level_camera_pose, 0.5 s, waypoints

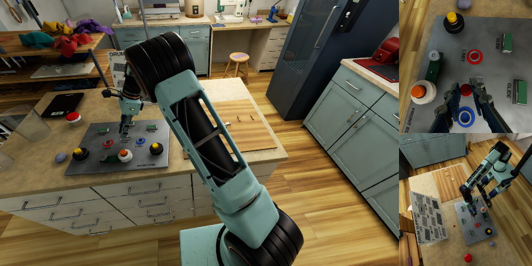R -337 524 477, -41 89 -23, -47 1 88, 23. Base. Camera 612, 0 74 67, 100 0 0
R416631369459589477453501588023 B500500500

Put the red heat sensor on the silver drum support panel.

R394634368466588468433501574017
